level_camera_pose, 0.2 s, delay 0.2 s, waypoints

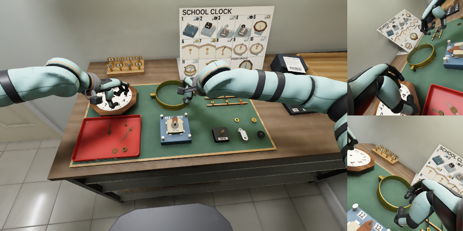R 41 414 379, -26 97 -1, -9 -2 100, 12, tips 14 22 91, 15 57 92, 5 36 62. L -178 412 362, 17 99 -2, -45 6 -89, 24, tips 13 -14 90, 14 -64 92, 5 -36 62. Base. Head -5 46. Camera 521, 1 81 58, 100 -1 0
R510603345474597499491498600012t500500500i500500500m500500500 L455603340517599498455506411024t500500500i500500500m500500500 B500500500 E500500

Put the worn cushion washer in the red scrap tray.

R531605334474597498491499600012m501500499 L480603332507600497413505451024m500500498
